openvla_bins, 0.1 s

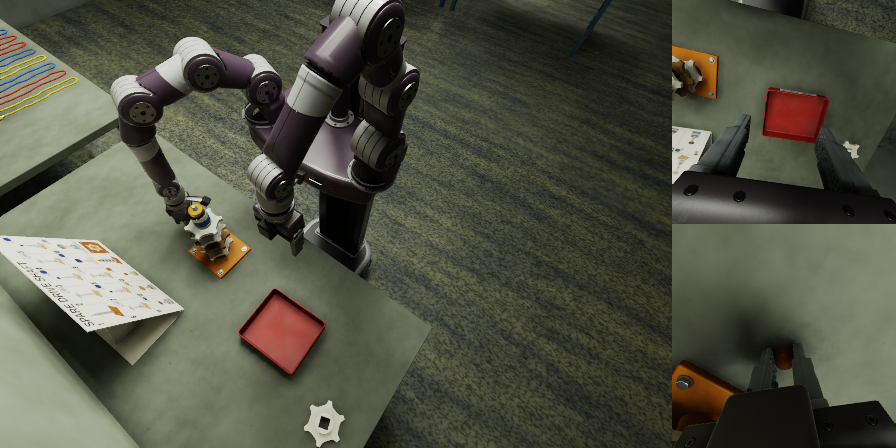R -511 -4 1133, -4 52 86, -23 -84 50, 21. L -121 36 732, -5 52 85, 82 51 -26, 71. Base. Camera 1001, 4 -52 -85

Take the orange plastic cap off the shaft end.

128 126 125 128 128 128 103 128 128 128 128 128 128 193 128 128 128
